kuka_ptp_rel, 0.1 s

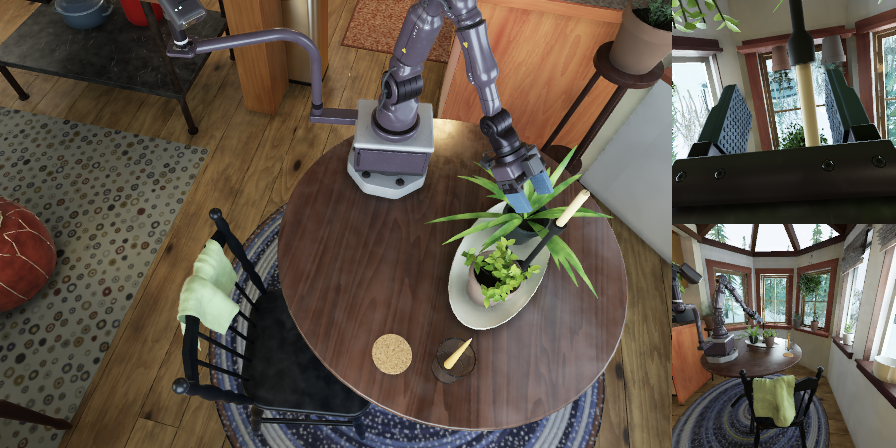R joints -31 6 15 138 6 -17 -6, 282 286 1016, 56 57 -60, -71 71 0, 64. Camera 859 -102 1804, -52 -3 -86, -8 100 1

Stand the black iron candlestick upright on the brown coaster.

PTP_REL {A1 -1.32, A2 0.87, A3 0.00, A4 0.18, A5 1.54, A6 -1.24, A7 -1.41}
